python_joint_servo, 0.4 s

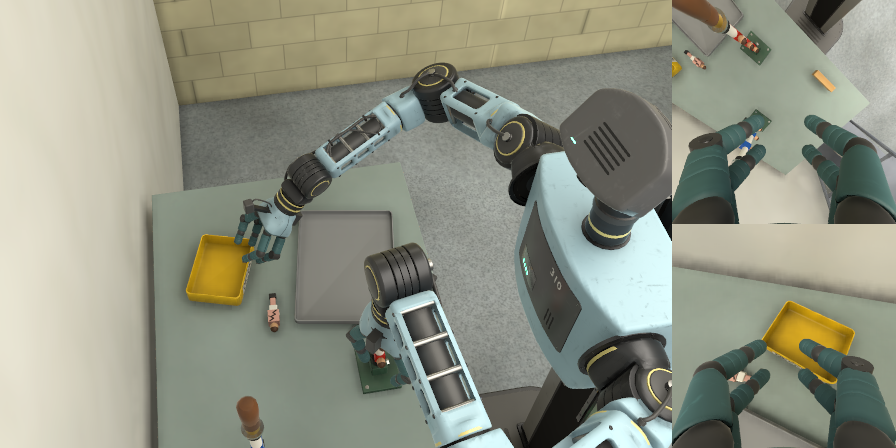R joints 37 69 -56 97 58 -37 109, 572 -356 128, 62 14 -77, 22 -98 0, 33, tips 18 -25 131, 19 24 131, -19 24 130, -19 -24 131. L joints 108 34 -78 109 -69 105 -151, 384 84 420, 1 0 -100, -64 77 0, 41, tips 19 29 131, 19 -28 131, -19 -28 131, -19 29 131. Torso joints 722. Base. Camera 533 564 1403, -9 -60 -80, -99 17 -1
right.servo_j([0.640, 1.203, -0.972, 1.686, 1.015, -0.647, 1.906])
right.gripper.move(0.033)
right.move_thumb(0.018, -0.025, 0.131)
right.move_index(0.019, 0.024, 0.131)
right.move_middle(-0.019, 0.024, 0.130)
right.move_ring(-0.019, -0.024, 0.131)
left.servo_j([1.889, 0.590, -1.368, 1.895, -1.197, 1.833, -2.632])
left.gripper.move(0.041)
left.move_thumb(0.019, 0.029, 0.131)
left.move_index(0.019, -0.028, 0.131)
left.move_middle(-0.019, -0.028, 0.131)
left.move_ring(-0.019, 0.029, 0.131)
torso.move(0.722)
base.move(0.000, 0.000, 0.000)

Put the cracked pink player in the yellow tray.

right.servo_j([0.668, 1.178, -0.991, 1.600, 1.433, -0.631, 1.285])
right.gripper.move(0.036)
right.move_thumb(0.018, -0.026, 0.131)
right.move_index(0.019, 0.026, 0.131)
right.move_middle(-0.019, 0.026, 0.131)
right.move_ring(-0.019, -0.026, 0.131)
left.move_middle(-0.019, -0.029, 0.131)
left.move_ring(-0.019, 0.028, 0.131)
